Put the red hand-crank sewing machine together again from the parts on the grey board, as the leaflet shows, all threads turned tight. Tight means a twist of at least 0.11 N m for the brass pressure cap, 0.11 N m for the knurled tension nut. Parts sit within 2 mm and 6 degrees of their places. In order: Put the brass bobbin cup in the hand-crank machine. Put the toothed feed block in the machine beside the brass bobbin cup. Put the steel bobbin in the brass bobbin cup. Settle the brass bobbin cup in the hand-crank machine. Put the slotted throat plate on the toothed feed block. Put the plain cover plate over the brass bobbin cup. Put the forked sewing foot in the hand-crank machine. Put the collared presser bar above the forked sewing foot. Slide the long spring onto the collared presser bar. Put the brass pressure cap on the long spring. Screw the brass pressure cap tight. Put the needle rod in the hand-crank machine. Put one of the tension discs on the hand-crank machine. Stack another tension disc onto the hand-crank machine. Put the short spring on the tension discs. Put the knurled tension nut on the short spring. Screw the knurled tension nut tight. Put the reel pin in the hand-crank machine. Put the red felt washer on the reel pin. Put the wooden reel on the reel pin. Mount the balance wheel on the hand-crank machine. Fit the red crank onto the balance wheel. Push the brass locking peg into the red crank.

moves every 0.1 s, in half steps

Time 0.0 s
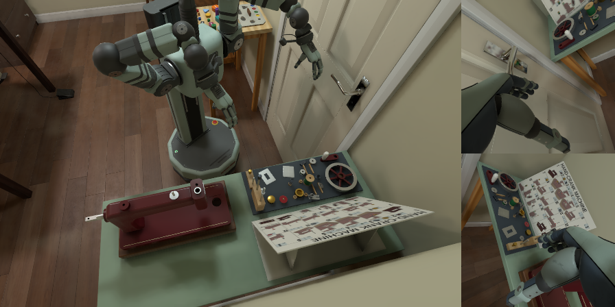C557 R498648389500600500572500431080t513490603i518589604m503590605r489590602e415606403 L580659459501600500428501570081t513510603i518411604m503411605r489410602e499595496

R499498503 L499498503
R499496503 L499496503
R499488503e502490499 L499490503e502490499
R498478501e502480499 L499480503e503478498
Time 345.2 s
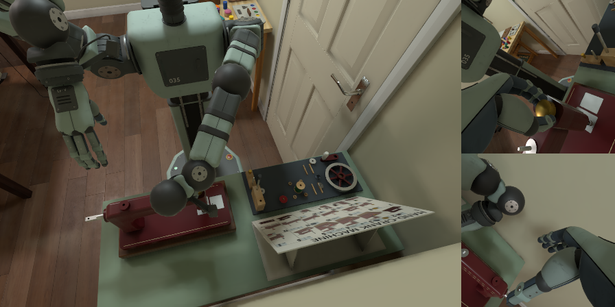C557 R442591321500600501526501403080t513490603i518589604m503590605r489590602e378549376 L480649321501600499487499401021t513478604i519445605m505444605r492466551e503591363

L503500505500504500500t501486496r500500498
L503500505500510500500m500507497r500500498
L503498505500514500500t501485496r500500498
L503498505500514500500t501484495i500507498m500508497r500499498
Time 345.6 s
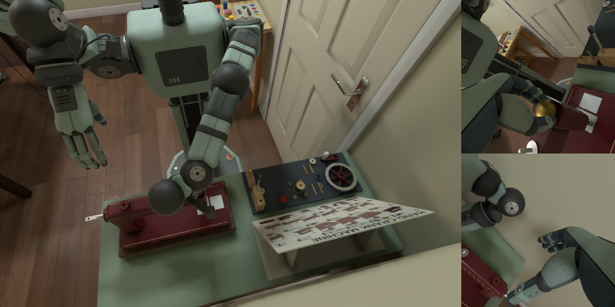C557 R442591320500600501526501403080t513490603i518589604m503590605r489590602e378549376 L480649321501600499481500402021t513478604i519445605m505445605r492466549e502592363

L502500503500510500500
Lt501483495
L503498505498502501500r499499499
Li498507498m500509497
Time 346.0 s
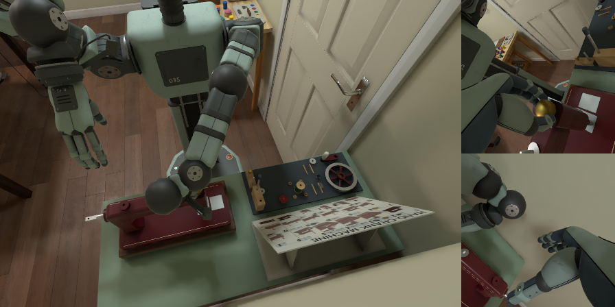C557 R442591321500600500526500403080t513490603i518589604m503590605r489590602e378549376 L480649321501600499476499403020t513478604i520445605m505444605r492465548e502592363

L503498505500500500500t501483495
hold
Li499507498m499508497r500499500
Lt500492498i500503499m500504499
Lt500501500i501500500m501500500r500501500
Li500499500m501499500r500501500
Lm500499500
L502500503t500500499i499499500m500499500
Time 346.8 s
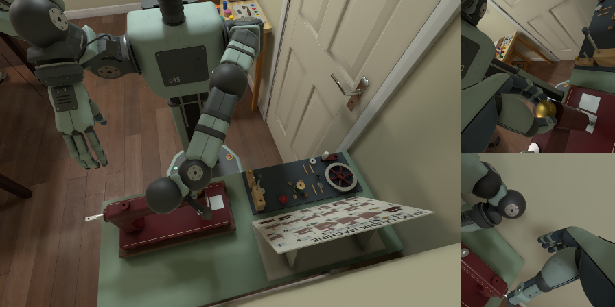C557 R442591321500600500526500403080t513490603i518589604m503590605r489590602e378549376 L481649321501600499476499403024t512480604i520444605m506443605r491465547e502592363

Lt500501500i500498500m500498500
Lt500505500i500495500m500494500r500500501
Lt500507500i500493500m500492499r500501504
Lt500505500m500494499r500501506
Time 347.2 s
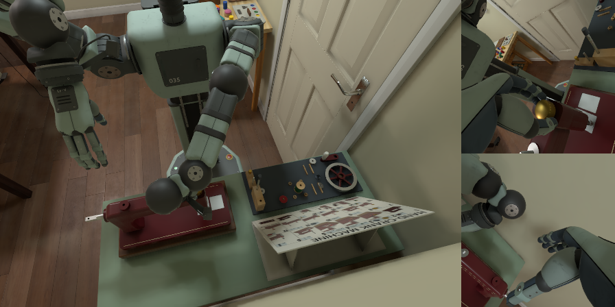C557 R442591320500600501526501403080t513490603i518589604m503590605r489590602e378549376 L481649321501600499476499403033t512484604i520440605m506438605r491465548e502592363

Lm500497500r501502505
Li500498500r500501505
Lr500500503
hold
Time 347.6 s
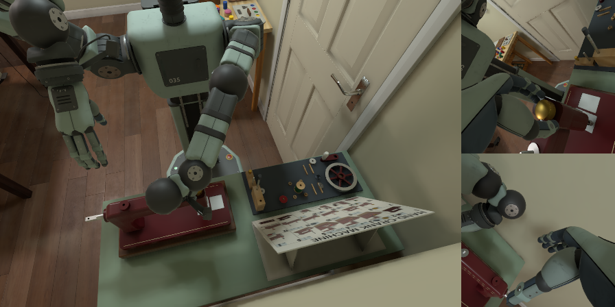C557 R442591320500600501526501403080t513490603i518589604m503590605r489590602e378549376 L481649321501600499476499403039t512487604i520436605m506435605r491466555e502592363

hold
L503498505500484500500
L503498505500462500500
L502500503498438501500
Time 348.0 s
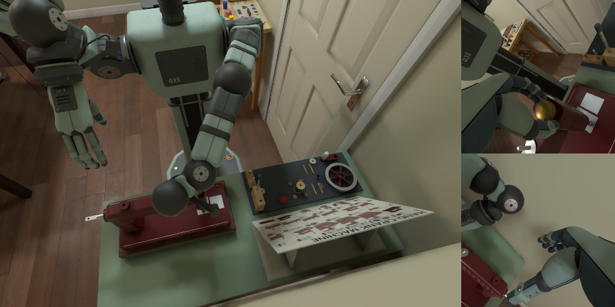C557 R442591320500600500526501403080t513490603i518589604m503590605r489590602e378549376 L480649321501600499496499400039t512487604i520436605m506435605r491466555e504591363

L502500503498418501500
L502496506500406500500
L502496506500406500500
L501498504498406501500
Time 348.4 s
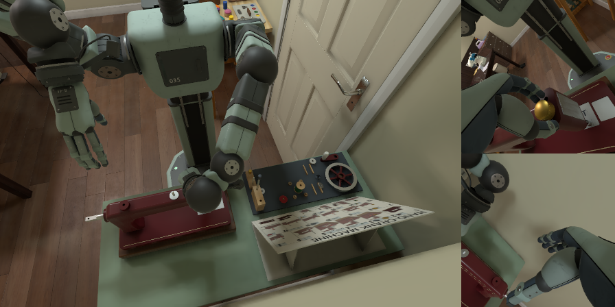C557 R442591320500600501526501403080t513490603i518589604m503590605r489590602e378549376 L481649321501600499562499422039t512487604i520436605m506435605r491466555e517582364

L499498503498404501500
L501496504498406501500
L502496503498406501500e569460536
L501498502498406501500
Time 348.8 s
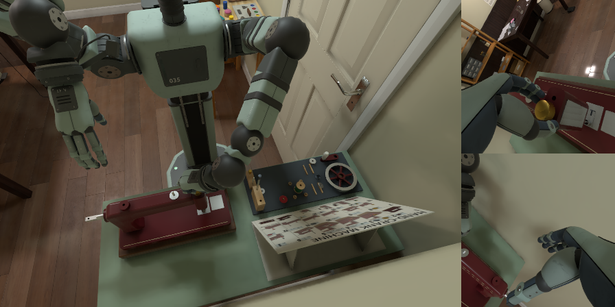C557 R442591321500600501526501403080t513490603i518589604m503590605r489590602e378549376 L481649321501600500599499484039t512487604i520436605m506435605r491466555e532571372

L501498502498408501500
L501498502498406501500
L499498503498404501500
L499498503498406501500
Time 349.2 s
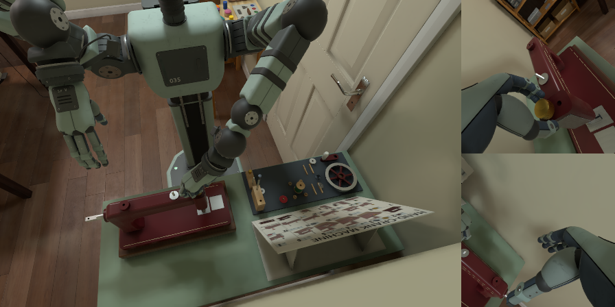C557 R442591321500600501526501403080t513490603i518589604m503590605r489590602e378549376 L481649321501600500584500554039t512487604i520436605m506435605r491466555e540564380

L501500502498406501500
L500498500498416501500
L500498500500432500500
L498498501500456500500
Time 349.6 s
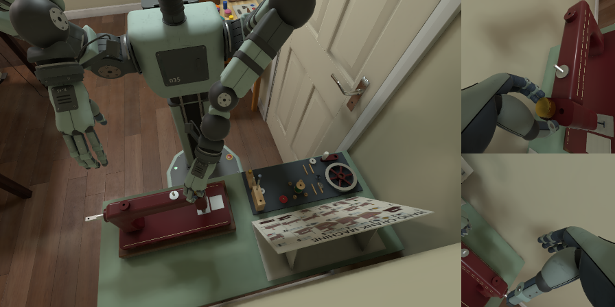C557 R442591321500600500526501403080t513490603i518589604m503590605r489590602e378549375 L481649321500600500541500591039t512487604i520436605m506435605r491466555e533557382

L499500503499482498500
hold
L504498502500500500500
Li500499500
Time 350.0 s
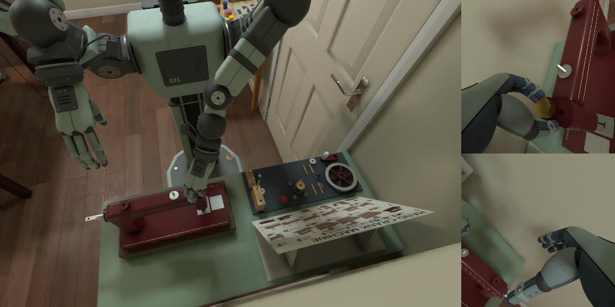C557 R442591320500600501526501403080t513490603i518589604m503590605r489590602e378549375 L481649321501600499537500593039t512487604i520436605m506435605r491466555e530557382

Lt500496500i500503500m499504500
L499500503t500495500i500504500m499505500
Lm500505500
Lt500496500i500504500m500505500
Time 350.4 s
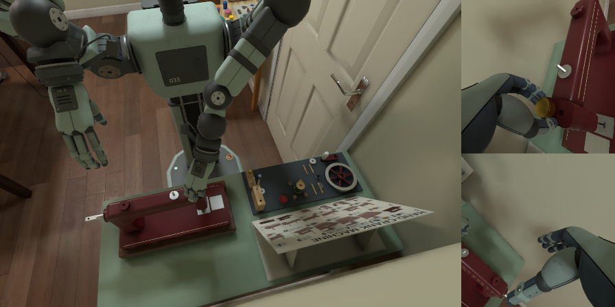C557 R442591321500600501526501403080t513490603i518589604m503590605r489590602e378549375 L481649321501600499537500593030t512482604i520439605m505440605r491466555e530557382

Lt500497500i500503500m500505500
Lt500497500i500503500m500505500
Lt500497500i500503500m500499500
Lt500496500i500499500
hold
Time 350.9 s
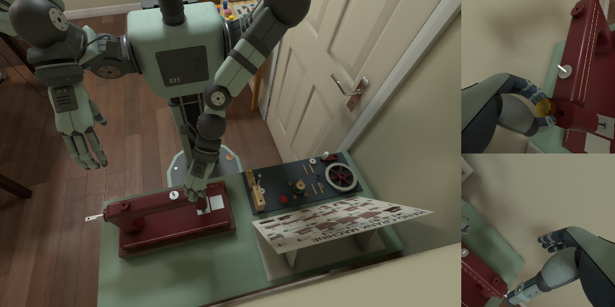C557 R442591320500600501526501403080t513490603i518589604m503590605r489590602e378549375 L481649321501600499537500593025t512479604i520441605m505441606r491466555e530557382

Lt500496500
Li500503500m500503499
L501498502t501491498i499507499m500507498r500500498
Lt502485495i499510498m500510497
Lt502484495r500500497
Lt501483494i499510498m500509497
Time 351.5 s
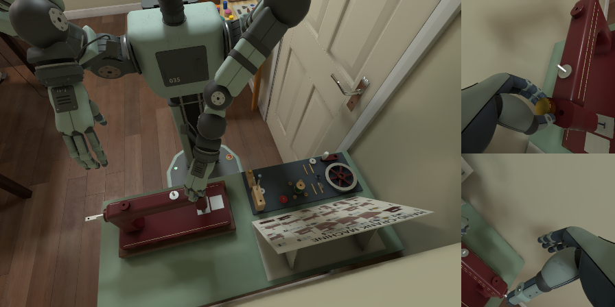C557 R442591320500600501526501403080t513490603i518589604m503590605r489590602e378549375 L481649321501600499537500593021t513476604i520442605m505442605r491466553e530557382

Lr500500498
Lr500500498
Lr500500498
hold
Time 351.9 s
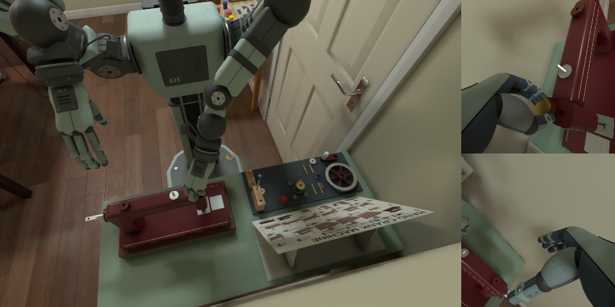C557 R442591320500600501526501403080t513490603i518589604m503590605r489590602e378549375 L481649321501600499537500593021t513476604i520442605m505442605r491466550e530557382

L499498503500516500500r500499498
L499498503500538500500
L501498502500564500500
L501498502500584500500r500499498e548534489
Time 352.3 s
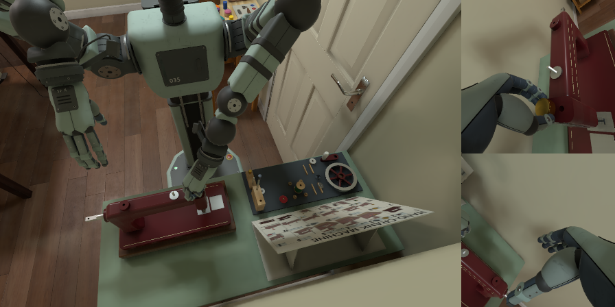C557 R442591321500600500526501403080t513490603i518589604m503590605r489590602e378549375 L481649321501600499568500573021t512476604i520443605m505442605r491465549e536559382

L501498502500592500500
L501498502500594500500
L498498501500596500500
L498498501500596500500
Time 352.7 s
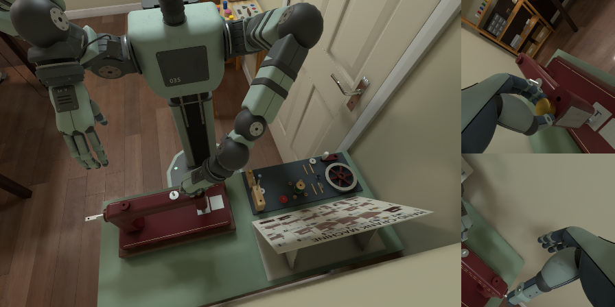C557 R442591321500600500526500403080t513490603i518589604m503590605r489590602e378549376 L481649321501600499600499509021t512476604i520443605m505443605r491464547e538566377

L498498501500594500500
L498498501500596500500
L499498503500596500500
L499498503500594500500
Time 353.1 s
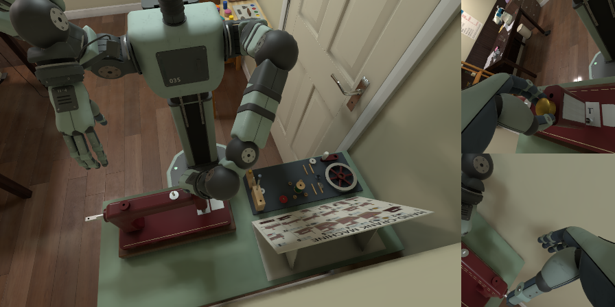C557 R442591320500600500526501403080t513490603i518589604m503590605r489590602e378549376 L481649320500600499580499440021t513476604i520443605m505443605r491464547e527575368

L499498503500584500500
L499498503499570498500
L499498503499546498500
hold
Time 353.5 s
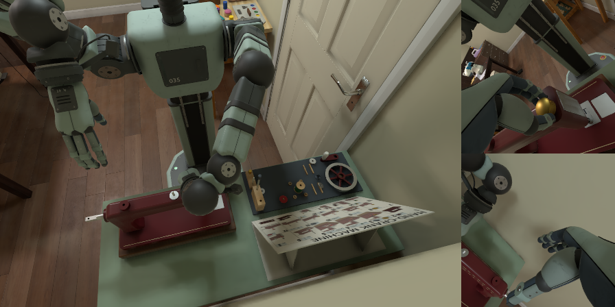C557 R442591321500600500526500403080t513490603i518589604m503590605r489590602e378549376 L480649320500600499546499411021t513476604i520443605m505443605r491464547e515584364

L501498504502502499500
hold
Lm500507498r500499500
Lt500492498i499504499m500504499
Lt500501500i499500500m500501500r500501500
Li500499500m500499500r500501500
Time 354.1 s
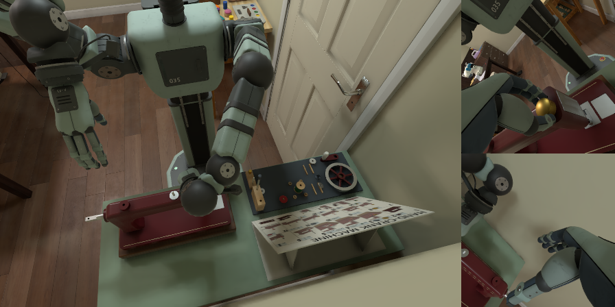C557 R442591321500600500526501403080t513490603i518589604m503590605r489590602e378549376 L480649320500600499546499411024t513478604i520442606m505442605r491465547e515585364

hold
Lt500500499i500499500m500499500
Lt500501500i500498500m500498500
Lt500506500i500494500m500495500r500500501
Lt500508501i500494500m500494500r500501504
Lt500506500i500496500r500502505
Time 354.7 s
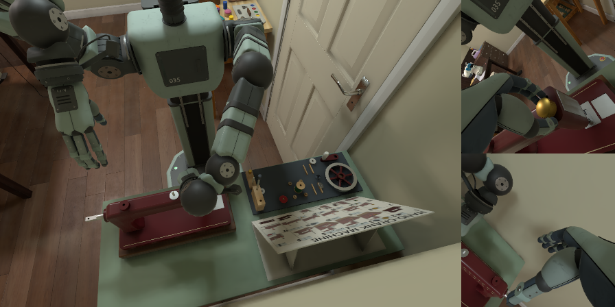C557 R442591320500600501526501403080t513490603i518589604m503590605r489590602e378549376 L480649320500600499547499411036t513484605i520436606m506436605r491465549e515585364

Lm500498500r500502505
Lr500500505
hold
hold
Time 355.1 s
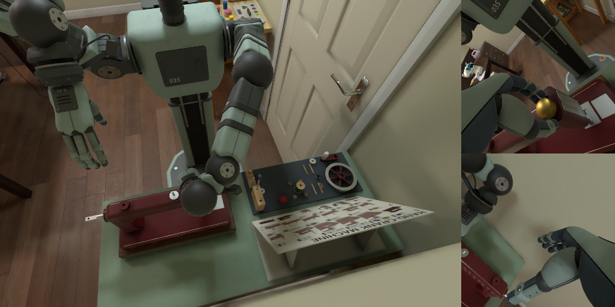C557 R442591320500600501526501403080t513490603i518589604m503590605r489590602e378549376 L480649320500600499547499411038t513486604i520435606m506435605r491466555e515585364

L502500506r500500501
L503500508500486500500
L502498506500462500500
L502498503498436501500
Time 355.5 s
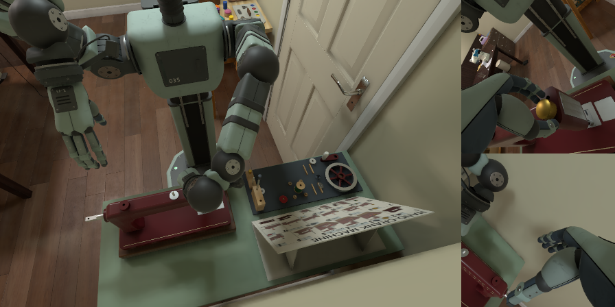C557 R442591320500600501526501403080t513490603i518589604m503590605r489590602e378549376 L480649321501600499563499423038t513486604i520435606m506435605r491466555e518582365

L502498503498416501500
L503498505500408500500
L502498503500406500500e564458534
L499498503498406501500
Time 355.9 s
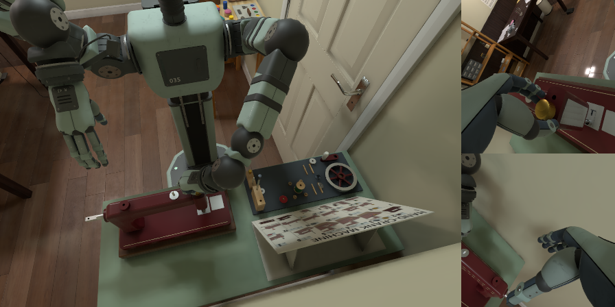C557 R442591321500600500526501403080t513490603i518589604m503590605r489590602e378549376 L480649321501600500599499483038t513486604i520435606m506435605r491466555e531571371

L499498503498406501500
L501498502498406501500
L501496502498406501500e522474529
L501498502500406500500
